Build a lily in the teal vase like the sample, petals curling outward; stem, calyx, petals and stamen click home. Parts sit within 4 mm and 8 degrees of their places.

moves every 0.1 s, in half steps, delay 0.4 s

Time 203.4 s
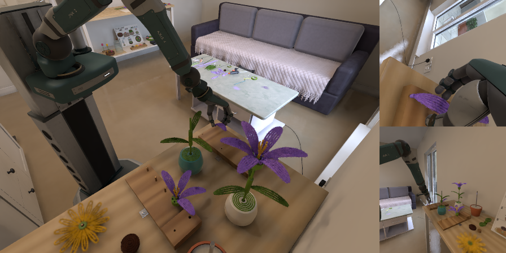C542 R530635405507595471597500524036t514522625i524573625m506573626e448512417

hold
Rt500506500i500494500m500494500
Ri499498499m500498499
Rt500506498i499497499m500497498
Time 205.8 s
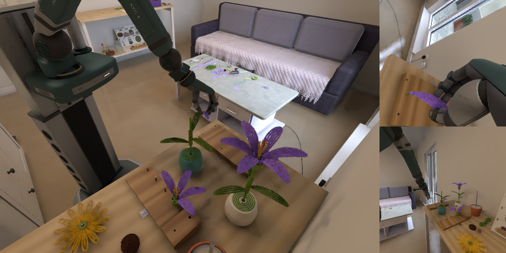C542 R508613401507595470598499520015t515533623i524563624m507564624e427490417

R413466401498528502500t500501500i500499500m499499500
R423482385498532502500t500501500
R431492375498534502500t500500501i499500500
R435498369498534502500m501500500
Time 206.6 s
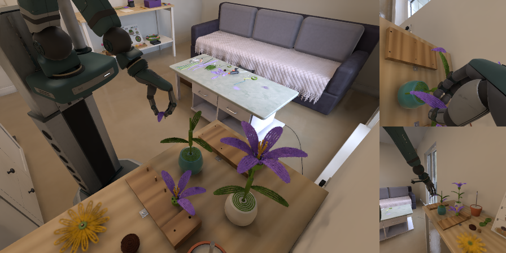C542 R471597366495595469599500483017t515531625i523563625m506564625e398477415

R453512364496528500500
R475524364496522500500
R511544376498514502500
R547560394m500499500
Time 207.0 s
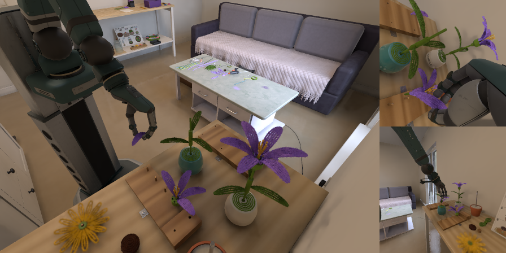C542 R461597344488595470593501464018t515531624i524563625m506564625e398479407

R577572417498498500500
R591574435498494500500i499500500
R586570453498492500500
R574564469498492498500
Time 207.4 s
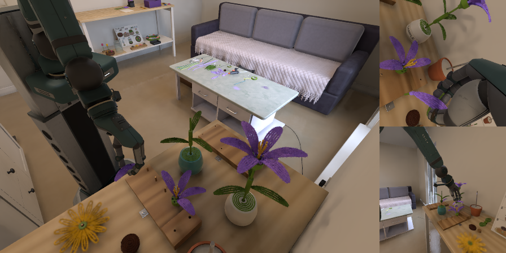C542 R463605319484594471589501454018t515530624i524563625m506564626e407488390

R552550494498494498500i500499500
R530534512498494498500
R512518514
hold
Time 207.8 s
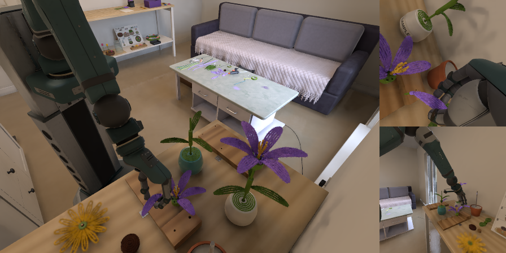C542 R479619309485594470591501458018t515530624i523564625m506564626e420503378

hold
hold
R502502506
R502504510502500500500
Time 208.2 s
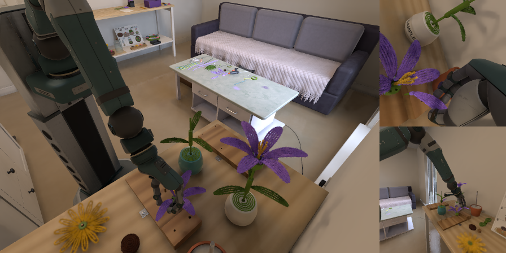C542 R483623310487594469592500460018t515530624i524564625m506564626e423506377

R502504514
R502504512502500500500
R502502508
hold
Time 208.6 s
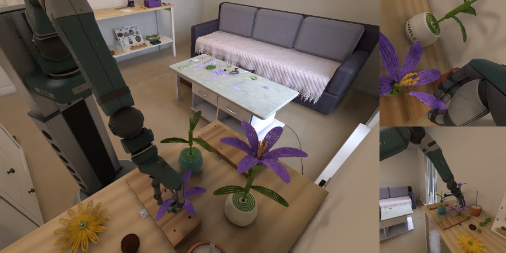C542 R483624312487594469592500460018t515530624i524564625m506564626e423506378

hold
hold
R500504498
R502508498
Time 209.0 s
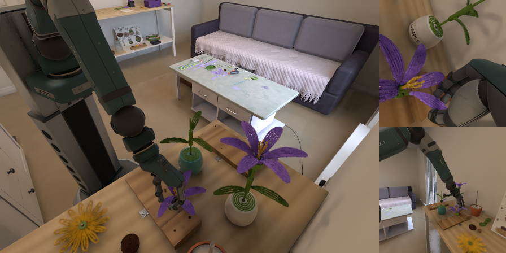C542 R484624313487595470592500461019t515530624i524564625m506564626e424506378

R504510496500502498500
R504510496
R502512498
R500512500
R500512500
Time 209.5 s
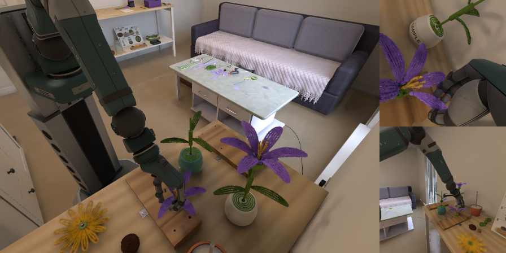C542 R484626313487595470592500460019t515530624i524564625m506564626e424507378

R498512500
R498510500
hold
hold
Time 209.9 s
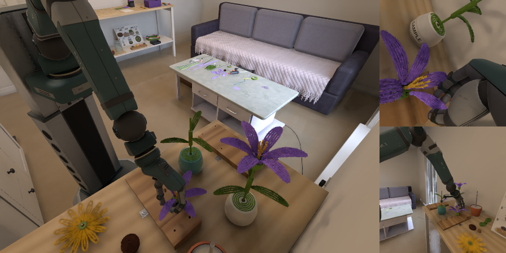C542 R484628313487595471592500460019t515530624i524564625m506564626e425509377

hold
hold
Rt500501500m500499500
Rt500499500i500499500m500499500
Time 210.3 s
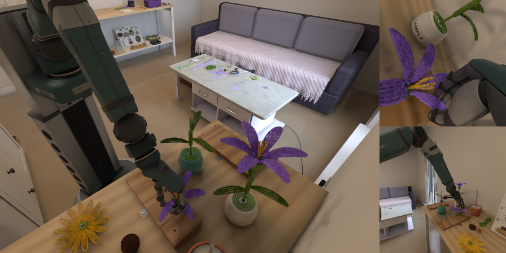C542 R484629313487595470592500460019t515530624i524564625m506564626e425510376

Rt500498500i500502500m500502500
Rt500496500i500505500m500505500
hold
Rm500504500
Rm500501499
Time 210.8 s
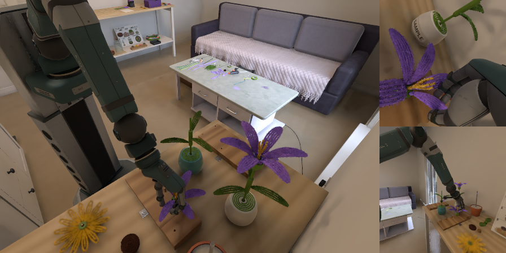C542 R484629313487595470592500460021t515528624i524565625m506565626e425510376

Rt500499500
hold
hold
R500494500
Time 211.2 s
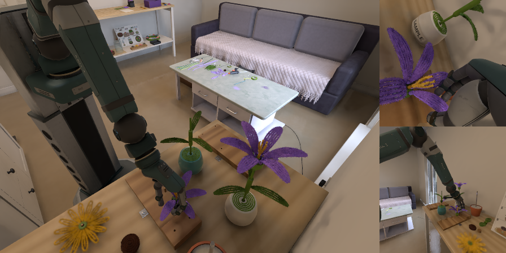C542 R484629313487595470592500460028t515526624i524568625m506569626e425510376

R500488500
R500482502
R500480502
R500482500
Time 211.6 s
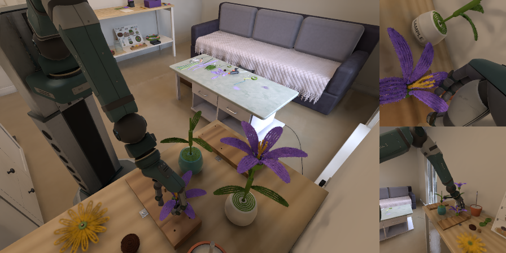C542 R484629313487595470592500460028t515525624i524568625m506569625e425509376

hold
hold
hold
R502498500502502500500t501511500i500489500m500489500
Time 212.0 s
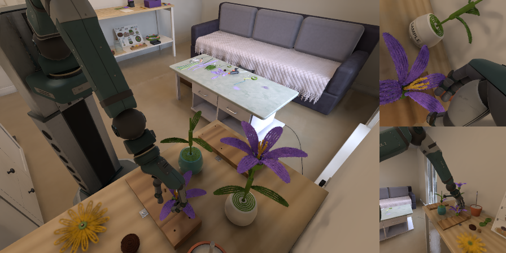C542 R484625313487595470592500460028t515525624i524568625m506569625e424507378

R504496500504504498500t501505499i500498499m500498499
R504496500504504498500t502517495i499492497m500493497
R504498500504504498500t500503500i500495500m500496500
Rt499499501i500499501m500498501
Rt499496502i500499501m500498501
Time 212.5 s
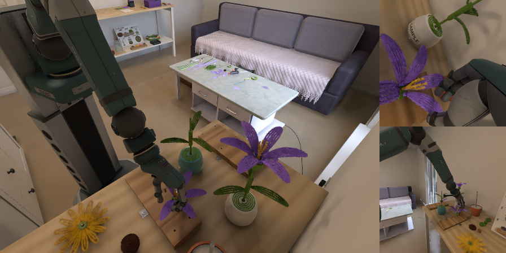C542 R484625313487595472591500459019t515530624i524563626m506564625e424507378

Rt500502500i500498500
Rt502517494i499491497m499492497
R498506500t500504499i500498499m500499499
R498514500t501513495i499494497m500494497
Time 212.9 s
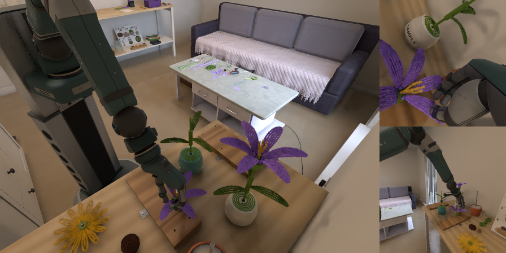C542 R485625313488596474590500457010t515535624i524560625m506560625e424507378

R496518500t499493503i500503502m501503502
R494518500t500503499i500498500m500498500
R494514500t500498501i500500501m500501501
R496512502t500494502i501502501m500501502
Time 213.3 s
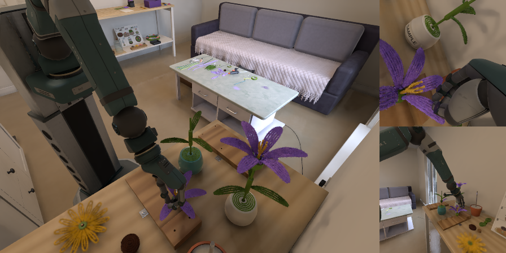C542 R485625313488596474590500457000t516543621i523555624m506556623e424508377

R498510502m500502502
R500512504t499493502
R500512504t500494502
R500512504
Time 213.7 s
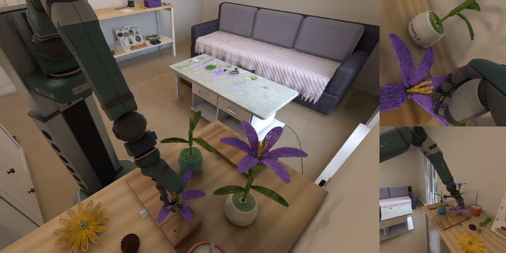C542 R484628313488596474590500457000t516543622i523555624m506555624e425509377

R500514504m500502501
R502516504
R502518504t500497501
R502520504t500496501
